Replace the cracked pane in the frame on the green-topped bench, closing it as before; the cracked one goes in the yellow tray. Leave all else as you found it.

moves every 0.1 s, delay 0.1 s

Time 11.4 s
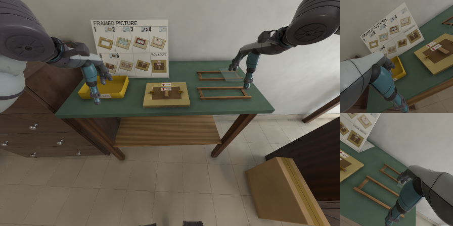C551 R579568362501600500495500600119t521486652i530630654m506630655e652476254 L434569341500600500505500400101t522514652i525371653m506414643e345563261

Lm502518462
hold
Lm500500495
Rt500501500i500499500m500499500 Lt500499500i500501500m500500498
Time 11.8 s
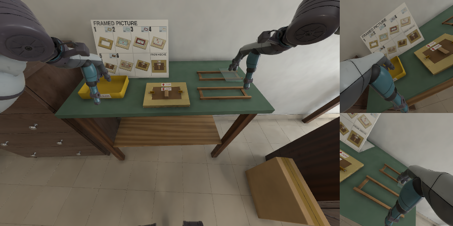C550 R579568362501600500495500600119t521486652i530630654m506630655e652476254 L434569341500600500505500400083t522514652i522374654m509446594e345563261

R502501486500498504500t500504501i500496501m500496500 L502500505499506501500t500496501i500504500
R503502468501495509500t500507501i500493501m500492500 L504499511498513503500t500493501i500507500
R504502461502494511500t500509501i500491501m500490500 L506498513498516503500t499491501i499506499
R504502465502494510500t500510500i500490500m500489500 L506498512498515503500t500490501i500506499
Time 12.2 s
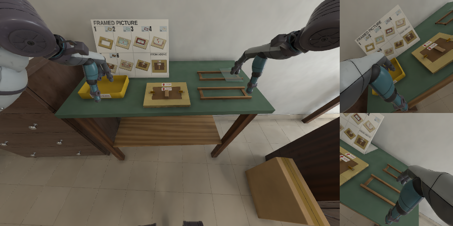C551 R579568354493600501491498600111t522492653i530623655m506624654e659483246 L435569344497600498493498400073t522508653i522383656m508446593e346563262

R501503470501495509500t500510500i500490500m500490500 L504500512498513503500t500490500i500507499
R497503477500496507500t500511500i500490500m500489500 L502501510499510502500t500489500i500509500
R495503484500497505500t500511500i500490500m500489500 L502501507499508501500t500489500i500510496
R495502488500498503500t500511500i500490500m500489500e509551491 L502500505499506501500t500491499i500509493
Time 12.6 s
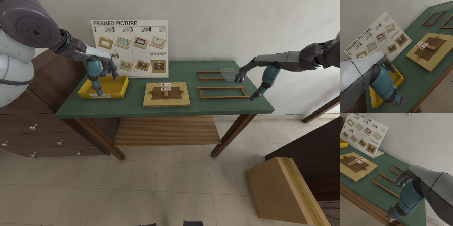C551 R578569342481598503484494599085t522505653i530610655m506611654e671511230 L436569348493600496475495403055t521495653i522393655m508446593e348563266

R495502488500498503500t500502500i500501500m500499500e505568495 L502500505499505501500t501491493i500504495
R494502489501498503500t500512500i500494500m500496500 L503501505500506501500t501494496i500502499
R494503489501498504500t500501500i500498500 L503501505500506501500t500490501i501512497m500500498
R489503489501498504500t500503500m500495500e493559500 L503501507499508501500t499503504i500501497m500500501
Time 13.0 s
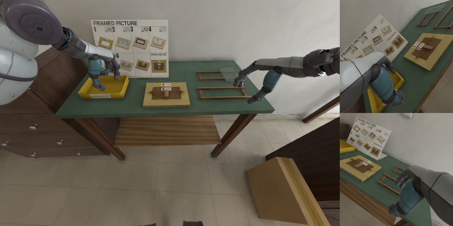C551 R575570337475597504482491598068t522516653i530603655m506604655e673539228 L437569351491599496467493406041t522484649i522400649m508446593e349563268

R477505489503498504500t500499500m500499500e493537504 L506501512498513502500t500501498m500500501
R471505494503499503500t501514499i500491499m500496499e497512509 L508502513498515503500t501497497i500498500m500500501
R476504501502500501500t500499500i500499500m500499500e497502516 L507503510498512502500t501485499i502513498m500500496
R483502506502501500500t500501500i500499500m500499500e495511518 L505502507498509501500t500501497i500499500m500500499
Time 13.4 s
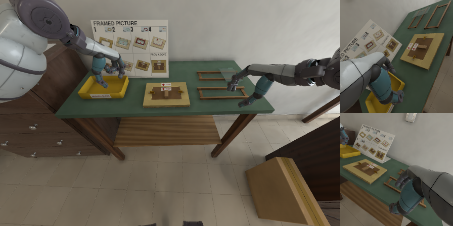C550 R566572334471595507481487597057t522522653i530598655m506600654e671556230 L440570355486599495450489414036t522481649i522404647m508446593e353564273

R485502507502501499500t499494500e491522522 L505501506499507501500t499506496m500500501
R485502507501501499500e487530525 L506501506499507501500t498508496
R482502509501502499500e482535531 L507502507499509501500t499503497
R475503514502503498500 L509504509498512502500
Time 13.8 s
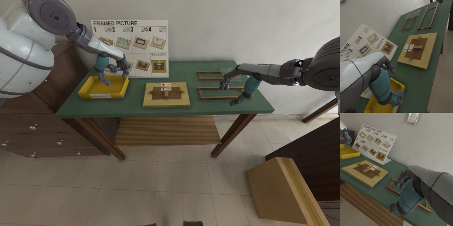C550 R559573338472596510482485597062t521517653i530599655m506600654e667564240 L442571358484599495441486421039t521483646i522402646m508446593e356564277

R469504518503503497500 L512505510497514503500
R465504521503503496500 L516506511497516503500
R463504523503503495500 L519506511497518503500
R462503525503504495500 L520506511496519503500
